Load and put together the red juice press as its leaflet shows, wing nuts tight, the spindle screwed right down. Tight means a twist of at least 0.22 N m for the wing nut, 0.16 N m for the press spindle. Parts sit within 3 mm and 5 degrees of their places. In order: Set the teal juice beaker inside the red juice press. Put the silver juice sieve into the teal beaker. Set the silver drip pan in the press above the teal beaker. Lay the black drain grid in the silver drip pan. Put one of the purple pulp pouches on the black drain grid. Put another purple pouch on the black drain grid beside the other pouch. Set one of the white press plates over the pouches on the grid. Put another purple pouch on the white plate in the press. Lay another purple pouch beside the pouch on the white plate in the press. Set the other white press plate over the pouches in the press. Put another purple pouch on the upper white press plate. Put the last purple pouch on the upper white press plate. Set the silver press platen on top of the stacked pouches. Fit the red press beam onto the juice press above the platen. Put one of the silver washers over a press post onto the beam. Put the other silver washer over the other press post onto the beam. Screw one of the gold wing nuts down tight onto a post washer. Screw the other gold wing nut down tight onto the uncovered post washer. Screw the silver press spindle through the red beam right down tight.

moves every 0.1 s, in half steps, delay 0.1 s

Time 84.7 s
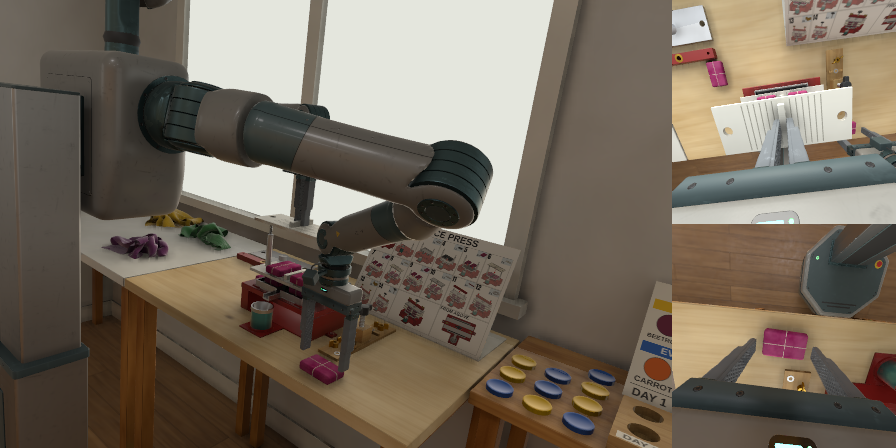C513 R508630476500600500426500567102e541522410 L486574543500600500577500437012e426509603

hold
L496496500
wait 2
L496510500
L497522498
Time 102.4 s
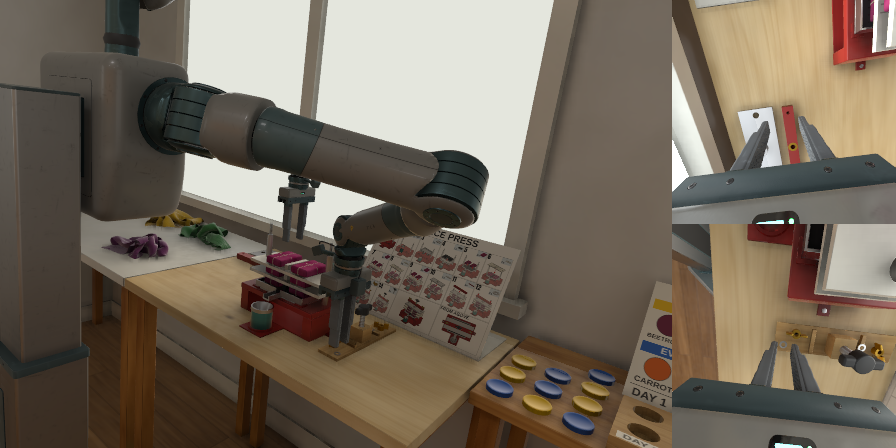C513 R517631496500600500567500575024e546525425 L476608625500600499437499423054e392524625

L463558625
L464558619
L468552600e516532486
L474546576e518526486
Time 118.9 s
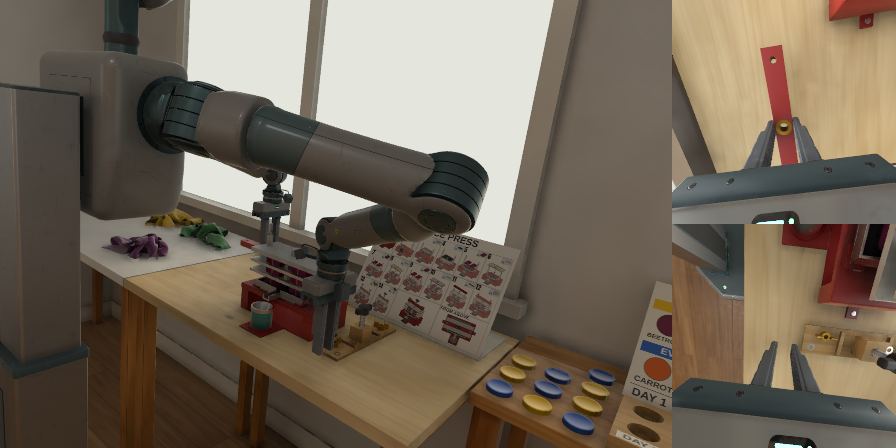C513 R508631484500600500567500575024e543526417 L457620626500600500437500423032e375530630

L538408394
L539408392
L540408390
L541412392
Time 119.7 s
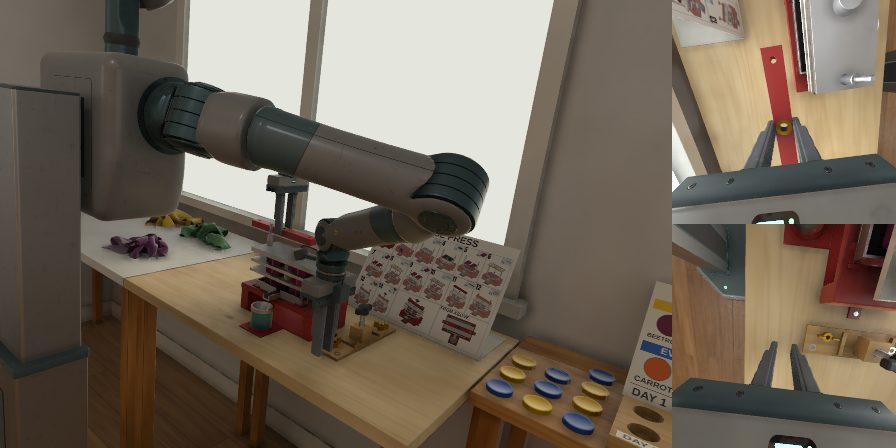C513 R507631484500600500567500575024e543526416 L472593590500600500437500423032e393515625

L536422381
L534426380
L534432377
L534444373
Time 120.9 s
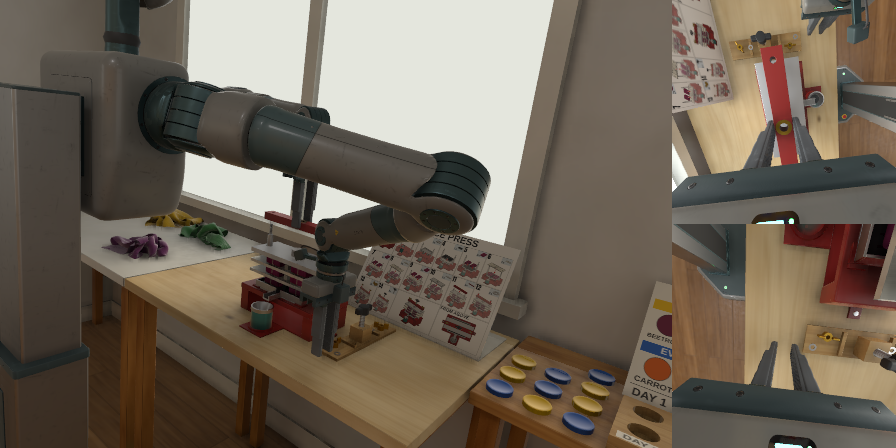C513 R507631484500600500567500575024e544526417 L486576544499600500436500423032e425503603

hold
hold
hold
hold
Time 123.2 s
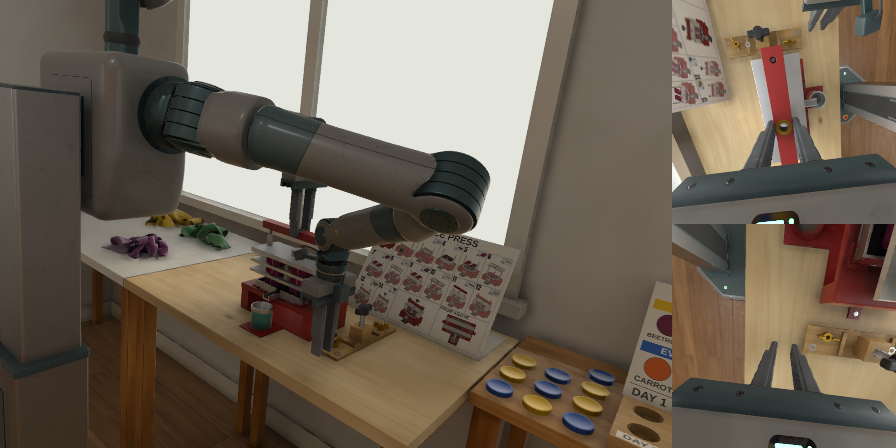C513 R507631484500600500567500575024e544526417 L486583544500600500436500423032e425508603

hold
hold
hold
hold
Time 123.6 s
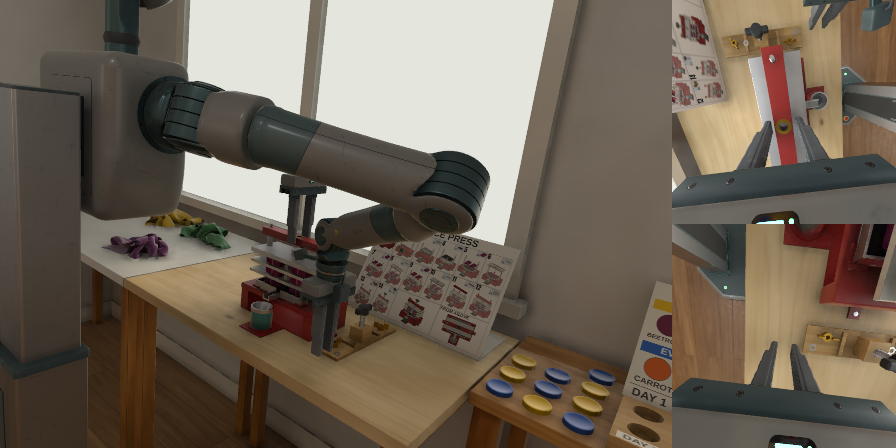C513 R507631484500600500567500575024e544526417 L485586544500600499436499423044e425510604

R506484509 L498478499
R515472521 L494458501
R531464541500498500500 L486448508
R543468555 L471452520
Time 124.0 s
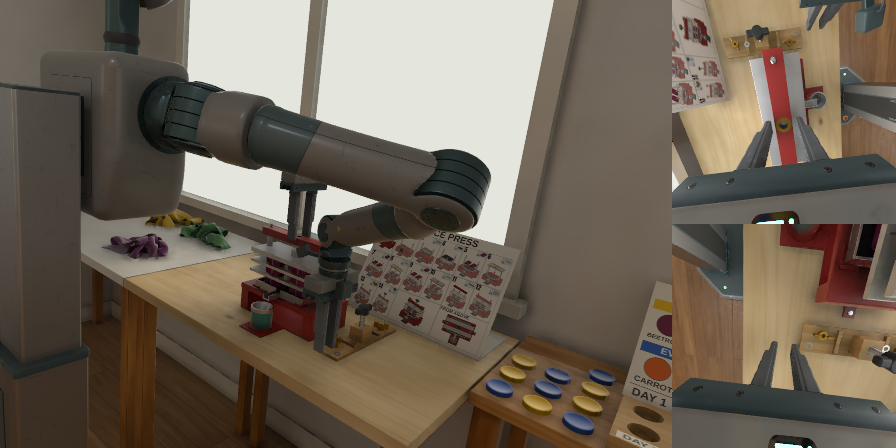C513 R509629486500600500567500575024e544525417 L485582544500600499436499423044e425509604

R542482557 L444456541
R533500549500498500500 L418458560e425470560
R519520530 L397460575e406466569
R508530514500498500500 L384468581e392478572
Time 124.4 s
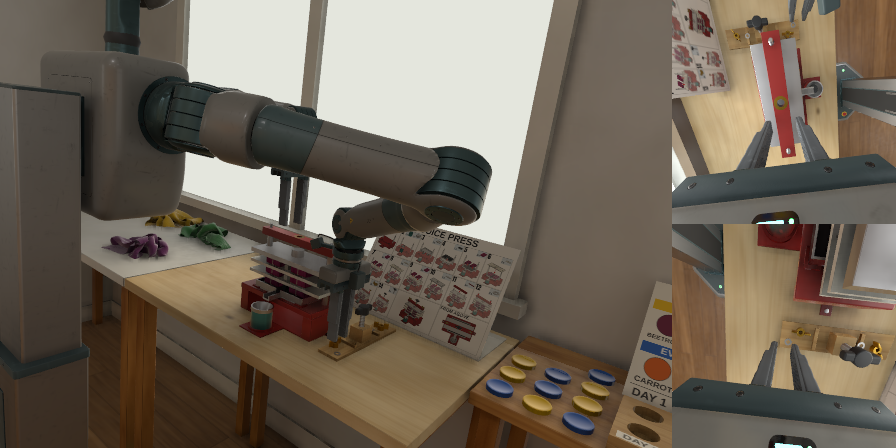C513 R516627494500600500566500575024e545523423 L477575551500600499436500423044e418504610

R501526503 L378482582e379490573
L378498582
L379512585502500501500
L379518585
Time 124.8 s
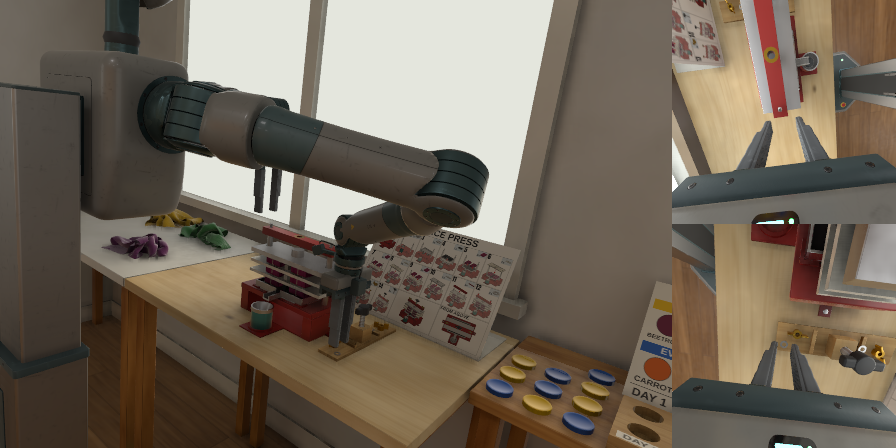C513 R517631495499600500565501576024e546525425 L458573565501600499436500423044e398501622

L380518588
R497498501 L382516592
L387516595
L393518593e350516522
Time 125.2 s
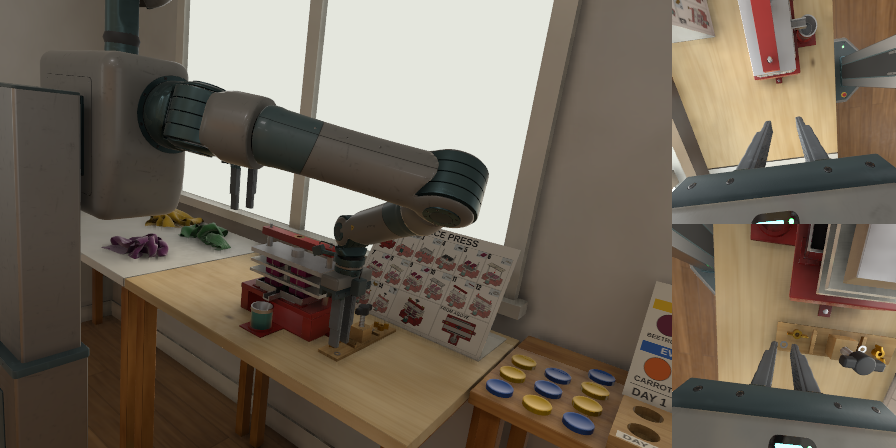C513 R517631495499600500565500576024e546525425 L439576580501600500436500423044e374504631

L410518581e372512513
L429516564e404508504
L457510539
hold
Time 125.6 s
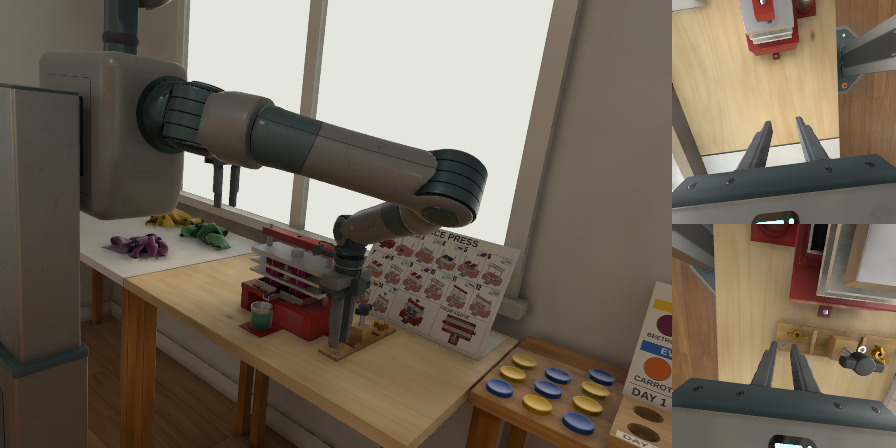C513 R516631496500600500565500576024e546525425 L425579593501600500436500423044e352506634

hold
L497498501
hold
hold
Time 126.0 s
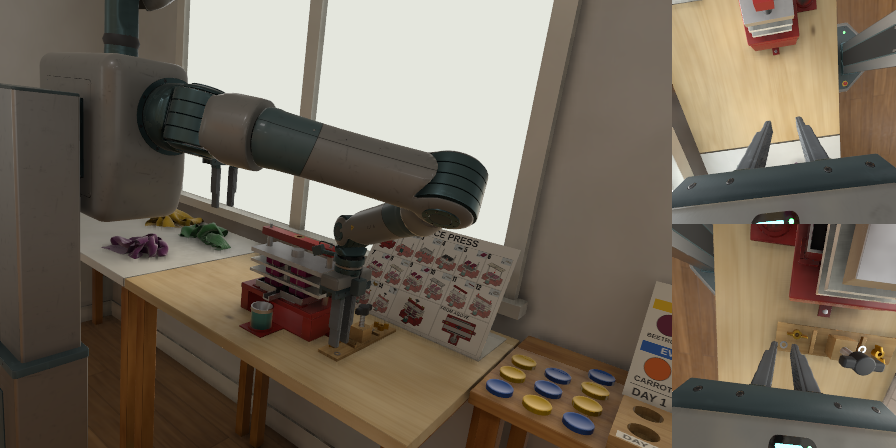C513 R517631495499600500565500576024e546526425 L423579594500600500436500423044e348507634

R498516499e502504513
R499532497e502508520
R499540497e502514520
R498534499
R498522499
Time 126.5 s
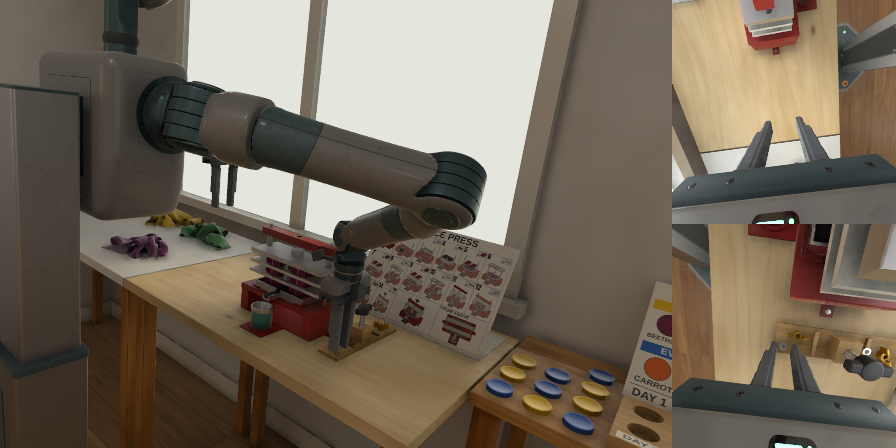C513 R517635495499600500565501576024e546527427 L423579594500600500436500423044e348506634

hold
hold
R497502498500500500476
hold
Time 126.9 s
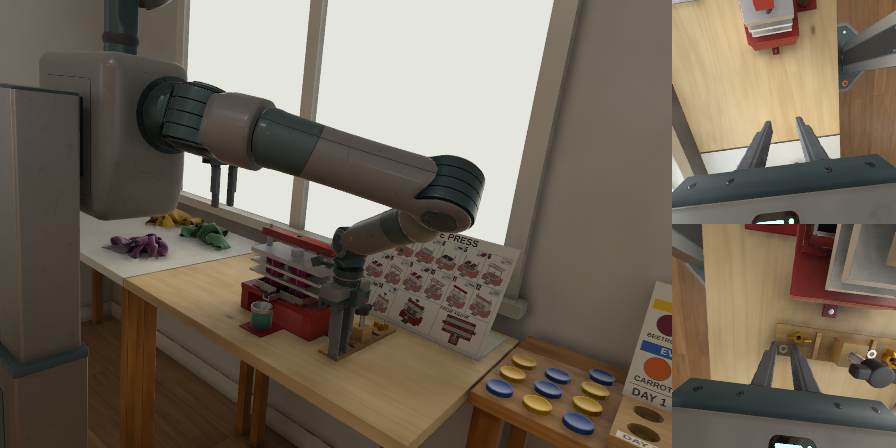C513 R517637495500600500565500576024e546528427 L423579594500600500436500423044e348506634

hold
hold
hold
hold
R498480499
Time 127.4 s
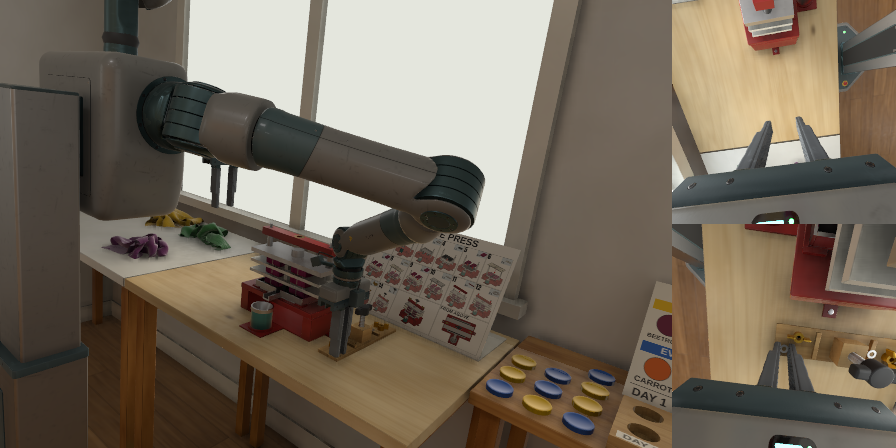C513 R517637495500600500565500576014e546528427 L423579594500600500436500423044e348506634

R497452501
R497412508
R493380515
R489362526e506446499
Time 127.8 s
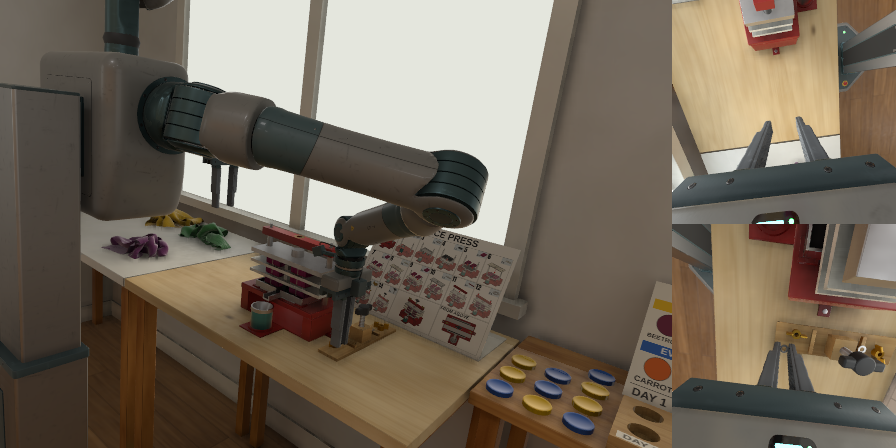C513 R517629496500600500565500576014e546525425 L423579594500600500436500423044e348506634

R487356537e508444517
R487358544e511444532
R486358550e511446542
R485360554e511444551
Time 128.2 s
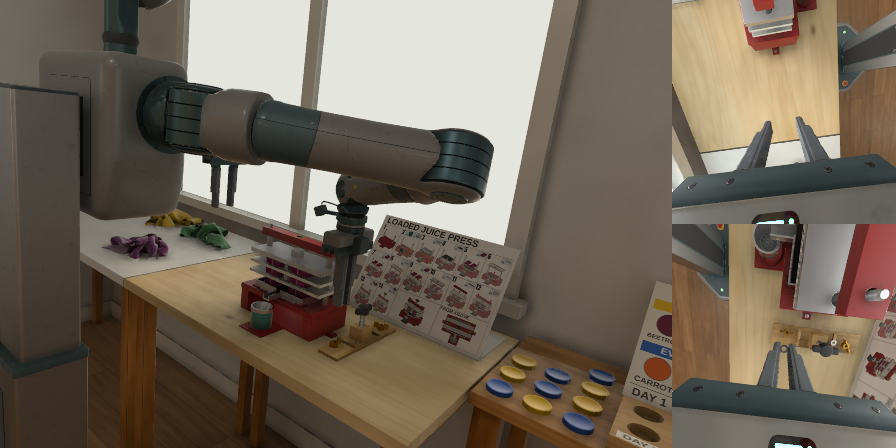C513 R515606502500600500565500576014e547517426 L423579594500600500436500423044e348506634

R482362559e510442563
R477370568e511440577
R469382577e508444597
R463412586e506450607
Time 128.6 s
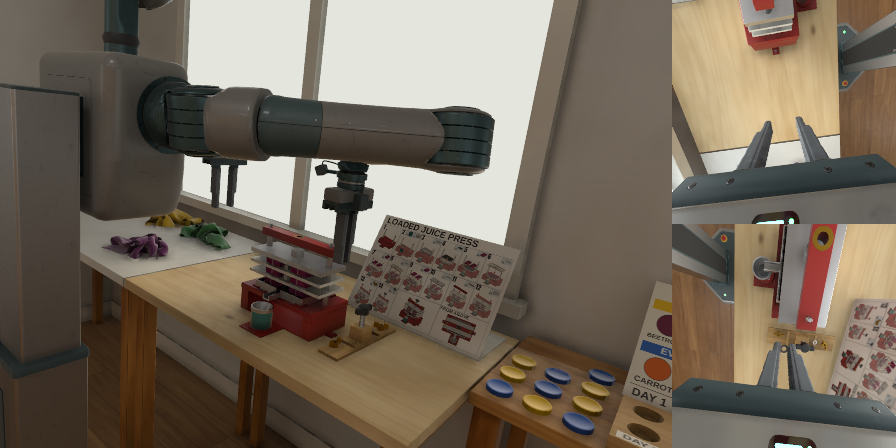C513 R513584512500600500565500576014e549507434 L423579594500600500436500423044e348506634

R461448586
R467488564
R479512538
R489520514
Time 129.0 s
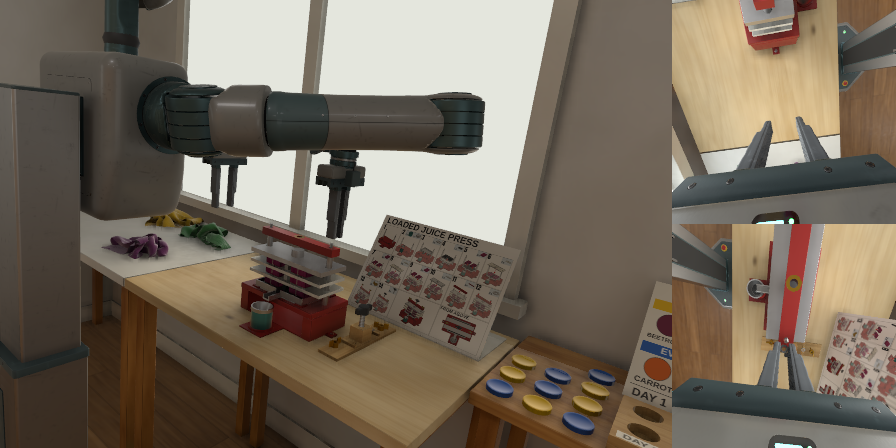C513 R507576525500600499565501576014e550501451 L423579595500600500436500423044e348506634

R496512502
hold
hold
hold
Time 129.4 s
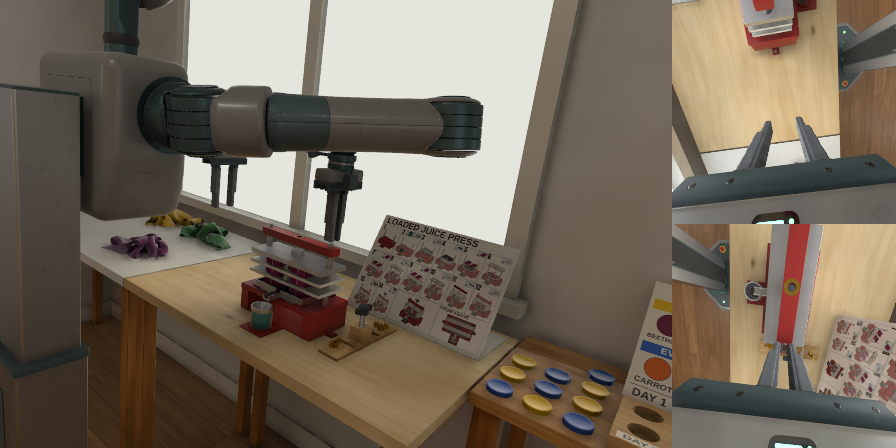C513 R507578526500600500565500576014e550502454 L423579594500600500436500423044e348506634

R498508499
R499514497501498498500
R499514497
hold
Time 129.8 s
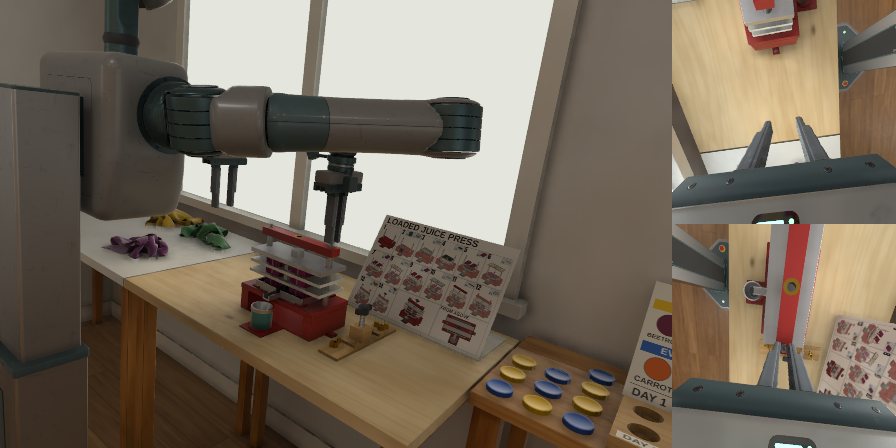C513 R507580526500600500565500576014e550503454 L423579594500600500436500423044e348506634

hold
hold
hold
R498506499
R498512499500500500510
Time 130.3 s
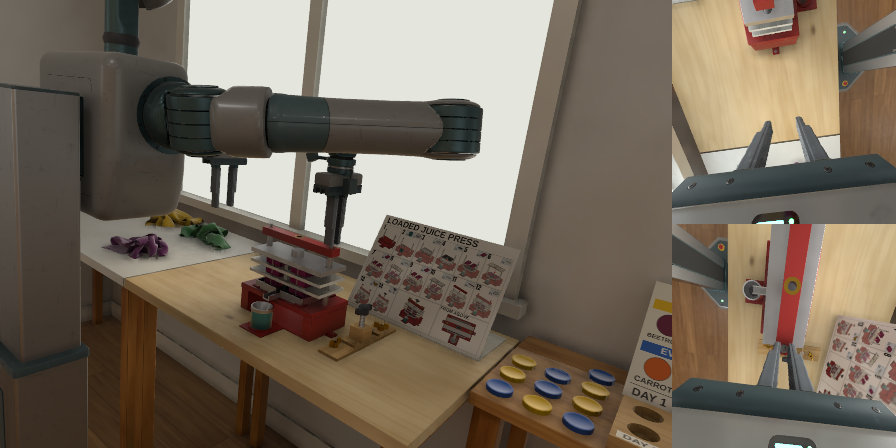C513 R507580526500600500565500576014e550503454 L423579594500600500436500423044e348506634

R498512499500500500509
hold
hold
hold
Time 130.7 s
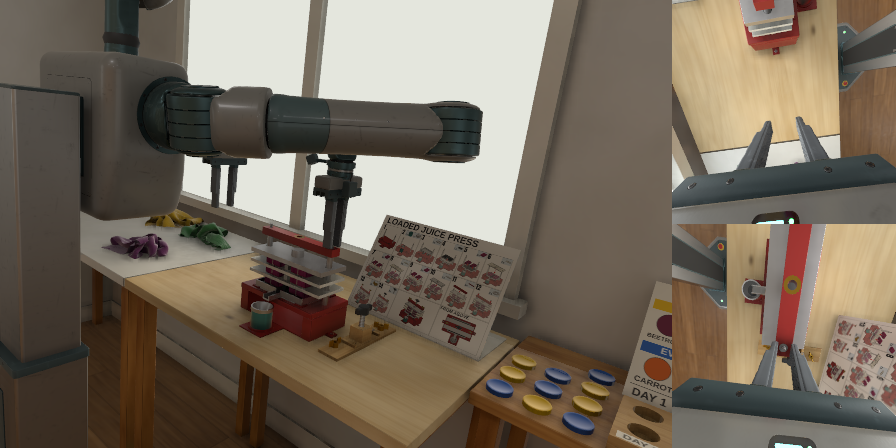C513 R507582526500600500565500576023e550504454 L423579594500600500436500423044e348506634

hold
R498482499
R500464500500504500500
R513458506500516500500
R532466513500534500500
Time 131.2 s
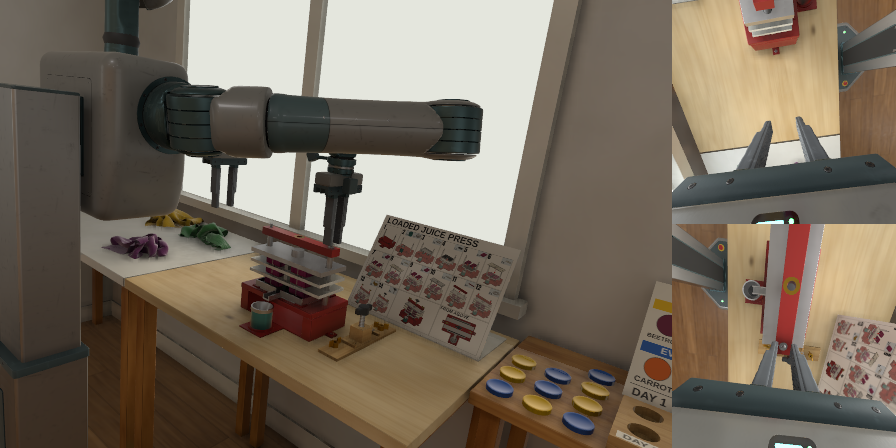C513 R507579527500600500566500575023e550503454 L423579594500600500436500423044e348506634

R567484518498560499500e500488488
R598506521500580500503
R616536518500592500500
R618562514500594500500
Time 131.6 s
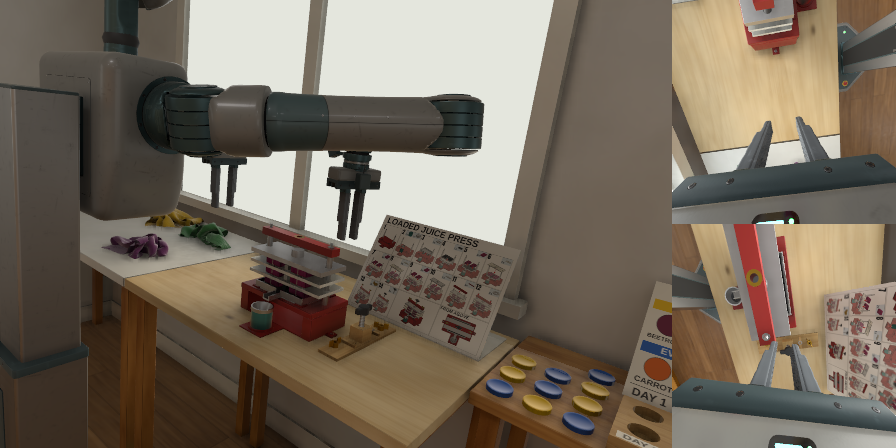C513 R519577530500600500587500549026e550501452 L423579594500600500436500423044e348506634

R603588517499596497500
R585606522499598497500
R559622518499596497500e501552524
R538634507501594498500e500556519
